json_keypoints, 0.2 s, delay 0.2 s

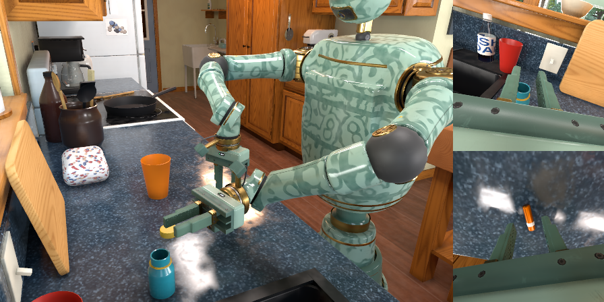R 442 -29 45, 0 0 -100, 47 -88 0, 42. L 659 213 130, 97 25 -2, 25 -97 2, 26. Camera 806 743 489, -39 -84 -37, -91 42 1
{"right": {"points": [442.3, -29.0, 164.8, 428.0, -2.1, 44.7, 456.8, -56.8, 44.9]}, "left": {"points": [542.5, 182.5, 131.7, 664.5, 190.1, 130.0, 652.9, 235.0, 129.2]}}

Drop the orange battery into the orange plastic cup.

{"right": {"points": [442.7, -30.4, 133.3, 428.6, -3.4, 13.2, 457.1, -58.2, 13.4]}, "left": {"points": [542.6, 182.4, 131.8, 664.6, 190.0, 130.0, 653.0, 234.9, 129.2]}}
